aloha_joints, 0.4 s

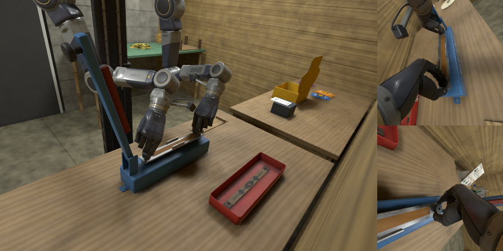R joints -50 30 19 69 -49 -90 50, 492 -38 904, -14 -28 -95, 90 -44 0, 16, tips 15 24 124, 16 65 125, 7 45 63, -10 43 56, -22 42 50. L joints 33 8 -17 97 37 -91 -65, 427 202 904, -1 0 -100, -57 82 0, 23, tips 15 -24 125, 24 -63 127, 6 -62 126, -10 -43 56, -22 -42 51. Torso joints 694. Base. Camera 999 -230 1325, -72 48 -50, 50 86 10
[0.573, 0.148, -0.300, 1.696, 0.646, -1.590, -1.140, 0.24, 0.015, -0.024, 0.125, 0.024, -0.063, 0.127, 0.006, -0.062, 0.126, -0.010, -0.043, 0.056, -0.022, -0.042, 0.051, -0.881, 0.527, 0.326, 1.209, -0.861, -1.579, 0.868, 0.17, 0.015, 0.024, 0.124, 0.016, 0.065, 0.125, 0.007, 0.045, 0.063, -0.010, 0.043, 0.056, -0.022, 0.042, 0.050, 0.694, 0.000, 0.000, 0.000]

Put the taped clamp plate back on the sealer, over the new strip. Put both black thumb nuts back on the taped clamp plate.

[0.480, -0.088, -0.355, 1.909, 0.158, -1.209, -0.306, 0.54, 0.015, -0.014, 0.125, 0.024, -0.081, 0.125, 0.006, -0.079, 0.125, -0.010, -0.040, 0.062, -0.022, -0.041, 0.055, -0.777, 0.253, 0.274, 1.557, -0.426, -1.192, 0.055, 0.33, 0.015, 0.014, 0.124, 0.015, 0.077, 0.125, 0.007, 0.044, 0.069, -0.010, 0.042, 0.061, -0.022, 0.040, 0.055, 0.694, 0.000, 0.000, 0.000]
